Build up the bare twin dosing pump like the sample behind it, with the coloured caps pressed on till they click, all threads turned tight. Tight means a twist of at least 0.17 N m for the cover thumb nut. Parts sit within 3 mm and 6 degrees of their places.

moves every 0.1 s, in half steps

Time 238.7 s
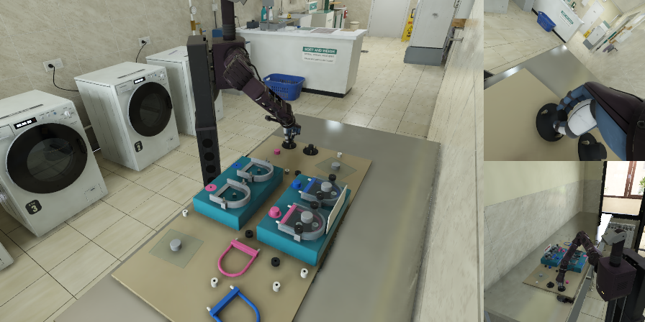C533 R550660545500600500554500584016t512523604i521551605m505553605r492534553l482533548e497570503

Rr500500498
R496472493500506500500t502510498i499494499m499495499r500500498l500500498
R487426475500516500500i499494498r500500498l500500498
R471404446498528501500r500500498
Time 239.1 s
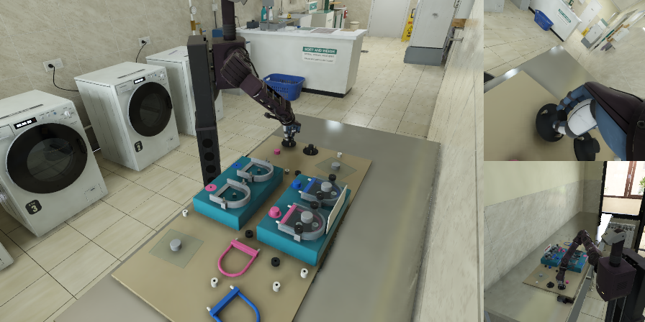C533 R549654542499600500558500582016t513523604i520551606m505553605r492534551l482533546e492565503

R454420415498538501500t502511497i499493498m500495498r500500498l500500498
R444442393500546500500t502513496i499493498r500501498
R440458379502550499500t502515495i498492497m500494497l500501498
R439464375500552500500
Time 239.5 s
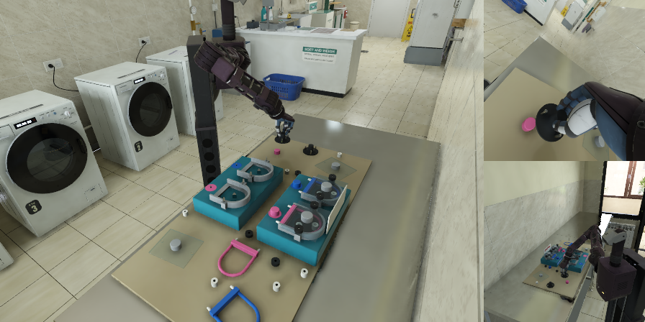C533 R538640522500600500579500561016t513523604i520551606m505552605r492534548l482533544e470556509

R439466375500552500500i498491497r500501499
R440466379498550501500l500501500
R440466377498550501500m500494498
R440468377498550501500e460512519
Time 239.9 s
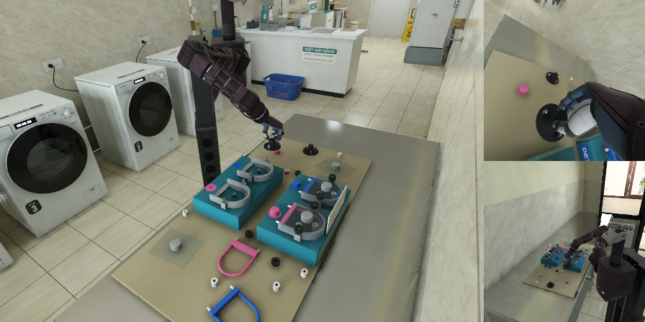C533 R527634500500600500594500533016t513524604i520551606m505552605r492535548l482535543e455555516

R442470379500548500500e468524511
R447484388500546500500e482526503
R454506407499542502500
R471528439499532502500
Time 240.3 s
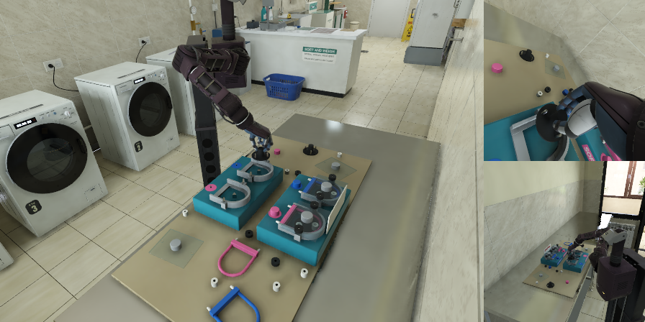C533 R514631474501600501600499497016t513524604i520551606m505552605r492535548l482535543e450560518

R490542472498518501500
R501540496498508501500
R503528503
R503514503
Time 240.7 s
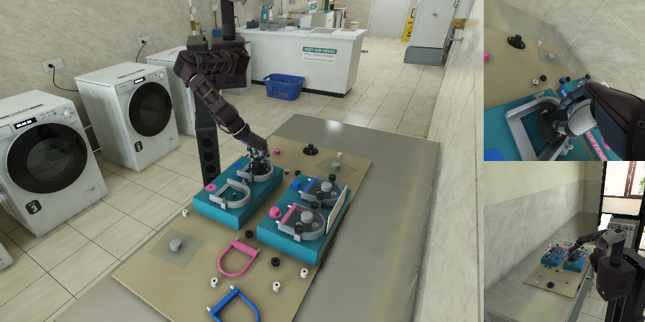C533 R512638470501600501599499488016t513524604i520551606m505552605r492535548l482535543e451564516

R503506503
hold
hold
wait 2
R506504500500504500500
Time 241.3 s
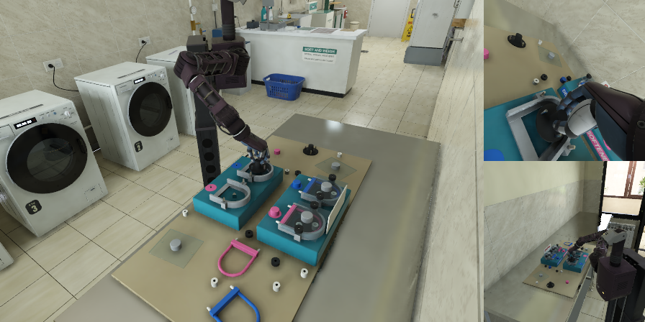C533 R512639470500600500599500488016t513524604i520551606m505552605r492535548l482535543e451565516

R510508499500508500500
R508510500500508500500
R504510501
R501510504
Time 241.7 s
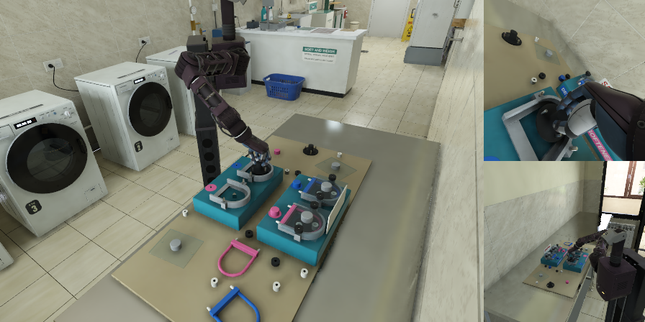C533 R513641470501600501599499484016t513524604i520551606m505552605r492535548l482535543e452565515

R501508504
R502510501
R502510501
hold
